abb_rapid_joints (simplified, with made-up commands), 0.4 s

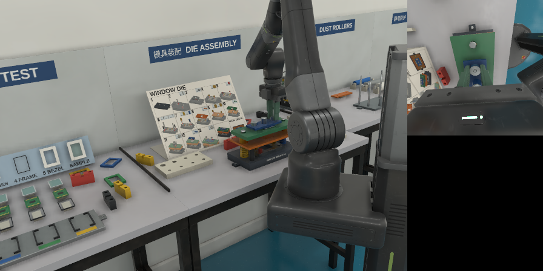R joints 52 28 101 0 51 74, 254 -362 156, 0 0 -100, -81 59 0, 23. Torso joints 463. Base. Camera -31 966 600, 38 -86 -35, -92 -38 -7
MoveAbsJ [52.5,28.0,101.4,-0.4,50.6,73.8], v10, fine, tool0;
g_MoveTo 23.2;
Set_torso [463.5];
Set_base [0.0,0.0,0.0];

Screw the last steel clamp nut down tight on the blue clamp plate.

MoveAbsJ [52.5,28.1,101.3,-0.2,50.9,121.7], v10, fine, tool0;
g_MoveTo 0.3;
